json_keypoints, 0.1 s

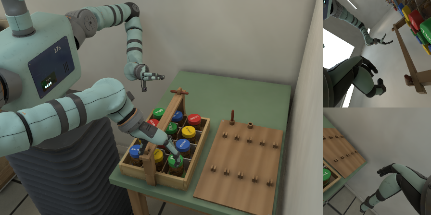R 508 -169 1069, -1 0 -100, 100 0 -1, 81, tips 13 -10 103, 18 89 104, 3 90 105. L 361 224 1033, 100 -3 7, 7 86 -50, 10, tips 15 -23 91, 15 -55 92, 5 -37 62. Base. Camera 746 -618 1624, -34 71 -62, 93 36 -9
{"right": {"points": [508.6, -169.0, 1188.8, 457.6, -168.9, 1069.1, 558.2, -169.0, 1068.5], "thumb": [12.6, -10.3, 103.3], "index": [17.8, 89.0, 104.3], "middle": [3.4, 89.6, 105.3]}, "left": {"points": [241.4, 228.5, 1024.4, 362.0, 237.4, 1025.8, 360.0, 211.5, 1040.8], "thumb": [14.5, -23.4, 90.6], "index": [14.5, -55.1, 92.0], "middle": [5.4, -36.8, 62.4]}, "base": [0.0, 0.0, 0.000]}

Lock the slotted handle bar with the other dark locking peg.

{"right": {"points": [509.2, -170.3, 1188.4, 458.1, -170.1, 1068.8, 558.7, -170.2, 1068.1]}, "left": {"points": [242.0, 227.4, 1024.3, 362.6, 236.2, 1025.8, 360.6, 210.4, 1040.7], "thumb": [14.6, -23.3, 90.6], "index": [14.5, -54.5, 91.9], "middle": [5.4, -36.8, 62.5]}, "base": [-1.9, 3.5, -0.013]}
